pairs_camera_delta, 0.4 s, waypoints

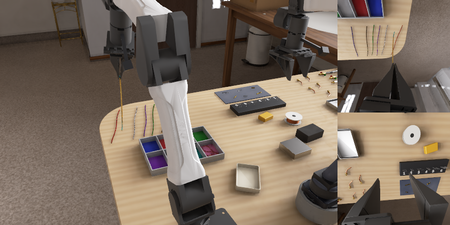R 456 -130 1051, -2 88 48, -89 20 -40, 75. L -139 -106 845, -14 63 76, -99 -3 -16, 3. Camera 564, -1 -85 -52

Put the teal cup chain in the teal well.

R: position x=+0 y=+0 z=+0 | L: position x=+55 y=+7 z=-48 rotation rx=+1.9 ry=+0.8 rz=-0.5 grip=-1
